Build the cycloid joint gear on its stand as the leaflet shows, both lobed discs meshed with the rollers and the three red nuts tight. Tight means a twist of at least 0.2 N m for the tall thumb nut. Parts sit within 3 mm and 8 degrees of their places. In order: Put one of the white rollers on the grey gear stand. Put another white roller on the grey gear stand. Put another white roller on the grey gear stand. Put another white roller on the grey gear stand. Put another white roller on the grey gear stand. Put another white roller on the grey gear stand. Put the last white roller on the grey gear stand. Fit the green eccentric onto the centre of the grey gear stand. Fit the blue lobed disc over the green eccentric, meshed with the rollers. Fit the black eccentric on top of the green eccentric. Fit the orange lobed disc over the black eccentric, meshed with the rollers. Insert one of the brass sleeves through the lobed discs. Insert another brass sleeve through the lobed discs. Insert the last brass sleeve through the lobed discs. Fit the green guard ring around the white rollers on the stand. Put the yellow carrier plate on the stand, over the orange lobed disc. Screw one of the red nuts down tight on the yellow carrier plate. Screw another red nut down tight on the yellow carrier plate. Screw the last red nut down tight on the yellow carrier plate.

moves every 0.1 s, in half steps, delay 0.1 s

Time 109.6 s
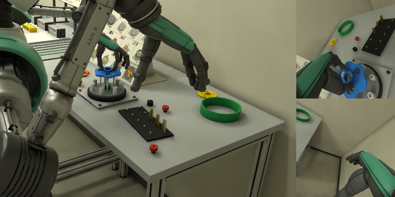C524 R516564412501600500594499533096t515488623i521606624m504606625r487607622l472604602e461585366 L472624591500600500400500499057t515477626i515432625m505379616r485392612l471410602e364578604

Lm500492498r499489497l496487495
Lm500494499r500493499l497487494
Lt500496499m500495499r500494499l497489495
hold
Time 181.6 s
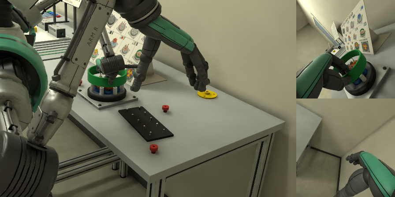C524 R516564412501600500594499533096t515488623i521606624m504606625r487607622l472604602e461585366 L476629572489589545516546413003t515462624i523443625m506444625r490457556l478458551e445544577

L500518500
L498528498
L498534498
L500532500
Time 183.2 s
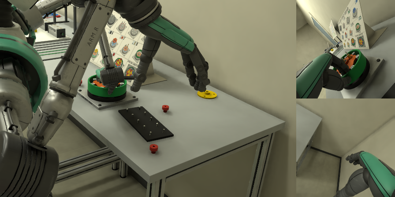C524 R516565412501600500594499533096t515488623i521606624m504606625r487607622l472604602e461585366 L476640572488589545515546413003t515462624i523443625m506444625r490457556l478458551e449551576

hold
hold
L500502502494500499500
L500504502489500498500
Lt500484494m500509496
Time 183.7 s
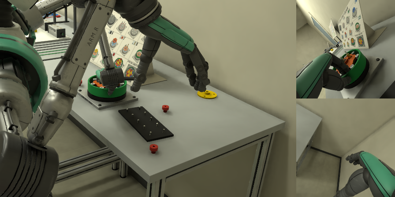C524 R516565412501600500594499533096t515488623i521606624m504606625r487607622l472604602e461585366 L476641572489590542515544411003t515462624i523443625m506444625r490457556l478458551e448551577

L498502500
L500500498498500500500
hold
L500500500
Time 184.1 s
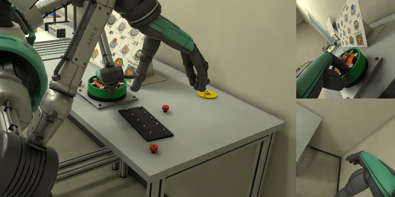C524 R516565412501600500594499533096t515488623i521606624m504606625r487607622l472604602e461585366 L476641572489591540515541410002t515461624i523444625m507445625r490457556l478458551e448551578

hold
L500498502
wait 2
L498500502
L498500500
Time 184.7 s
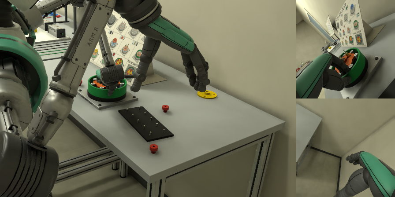C524 R516565412501600500594499533096t515488623i521606624m504606625r487607622l472604602e461585366 L476641572489591540515541410002t515462624i523444625m507445625r490457556l478458551e447551578

hold
L500500498
hold
hold
L500498500
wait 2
L498500500
hold
L500500498
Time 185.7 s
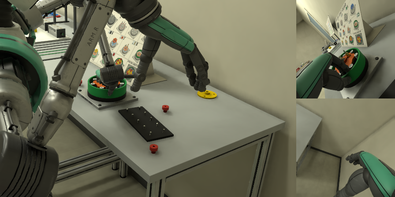C524 R516564412501600500594499533096t515488623i521606624m504606625r487607622l472604602e461585366 L476641573489591540515541410002t515462624i523444625m507445625r490457556l478458551e447551578

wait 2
L500498500
L500498502
Le501498496
L500500502
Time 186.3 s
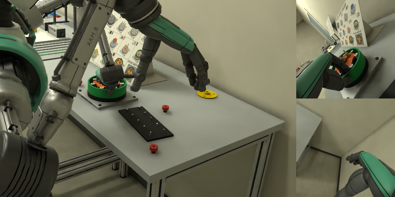C524 R516565412501600500594499533096t515488623i521606624m504606625r487607622l472604602e461585366 L476641573489591540515541410003t515462624i523444625m507445625r490457556l478458551e447551578

L500500500
L500500498
hold
hold
L500500498t500492497i499504499m499505498
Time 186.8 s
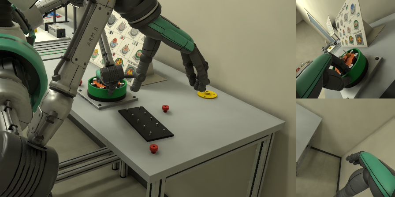C524 R516564412501600500594499533096t515488623i521606624m504606625r487607622l472604602e461585366 L476641573489591540515541410005t515463624i523442625m507444626r490457556l478458551e447550578

Lt500501500i500501500m500501500
Li500499500m500499500
Lt500502500i500499499m500499499
Lt500502500i500498499m500498499
Lt500503500i500498500m500498500
Li500497500m500497500
Li500498500m500498500
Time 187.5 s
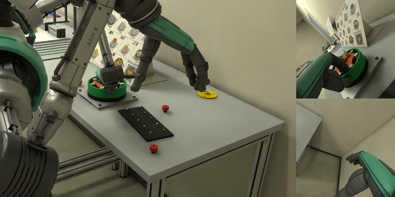C524 R516565412501600500594499533096t515488623i521606624m504606625r487607622l472604602e461585366 L476641573489591540515541410010t515465624i524440625m507441626r490457556l478458551e448551578

L500486500t500501500i500499500m500498500r500502503l500502503
L500460500t500501500i500501501r500503504l500501503
L500436500m499500500r500502506l500501503
L498424502t500501500i500501500r500501503l501502504e462454506
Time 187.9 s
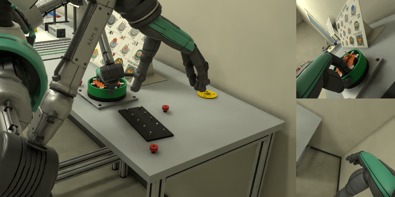C524 R516565412501600500594499533096t515488623i521606624m504606625r487607622l472604602e461585366 L476636572489591540515541410013t515466624i524438626m507439626r490459559l478459553e444547579

L498436502r500500502
L498466500r500500502l501501503
Ll501501502
Lr500500502l500500502
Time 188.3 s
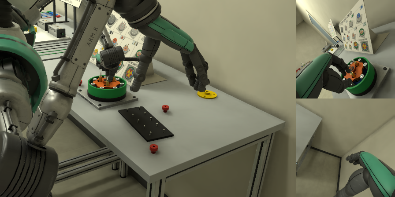C524 R516564412501600500594499533096t515488623i521606624m504606625r487607622l472604602e461585366 L475626573489591539515541410013t515467624i523439625m506439626r490460563l479461557e440542580

Lr500500502l500500502
Lr500500502
B500500499
Lr500500501 B503504490
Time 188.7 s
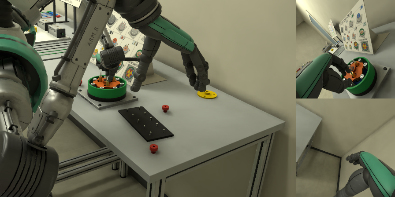C524 R516564412501600500594499533096t515488623i521606624m504606625r487607622l472604602e461585366 L476626573489591540515541410013t515467624i523439625m506439626r490460565l478461559e440542579

B510510474
B517518456
B522523443
B525526434
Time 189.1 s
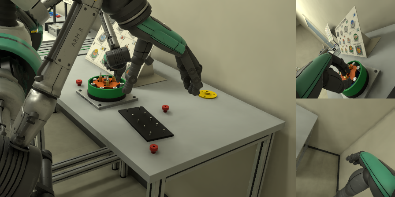C524 R511565407501600500597499523096t515488623i521606624m504606625r487607622l472604602e452585368 L489626571494591541505541409013t515467624i523439625m506439626r490460566l478461559e454542582

B526526432
B524525436
B520521446
B514515461
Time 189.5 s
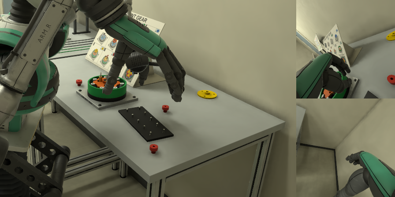C524 R503564401501600500600499505096t515488623i521606624m504606625r487607622l472604602e437585373 L510626567501591541489541409013t515467624i523439625m506439626r490460566l478461559e478542584

B507508480
hold
hold
hold
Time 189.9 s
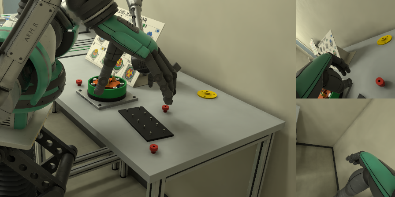C524 R501564400501600500600499502096t515488623i521606624m504606625r487607622l472604602e434585374 L513626566502591541486541410013t515467624i523439625m506439626r490460566l478461559e482542583

hold
hold
Lt500501500i500499500
Lt500508502i500490503m500505497
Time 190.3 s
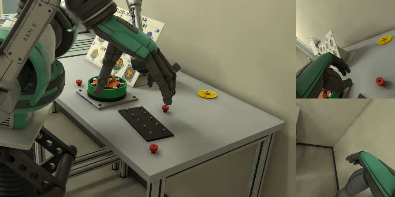C524 R501565400501600500600499502096t515488623i521606624m504606625r487607622l472604602e434585374 L514626566502591541486541410013t515467624i523439625m506439626r490460566l478461559e482542584

Lt500523503i498474503m499517479
Lt500536500i494463499m499519461
Lt500536497i494467496m500508458
Li494480496m501501474
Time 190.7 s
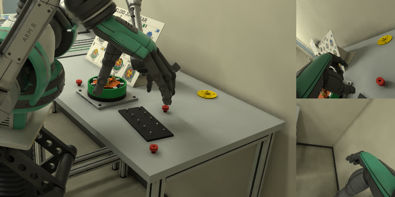C524 R501565400501600500600499502096t515488623i521606624m504606625r487607622l472604602e434585374 L513626566502591541486541410056t515501626i519402626m505458587r490460566l478461559e482542584

Lm501500489
Li498498499m501500495
hold
Lm500499498
hold
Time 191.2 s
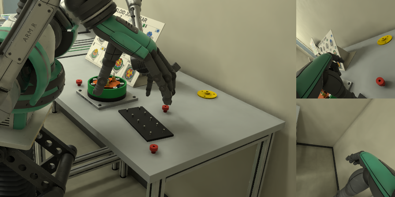C524 R501565400501600500600499502096t515488623i521606624m504606625r487607622l472604602e434585374 L513626566502591541486541410072t515512623i515394624m506456574r490460566l478461559e482542584

L514504512498506502500t500490502i499511502
L542514534492516503500t500485501i499517499
L567522554487526506500t500485499i500516497
L583528566483532507500t500490494i500512489e471522573
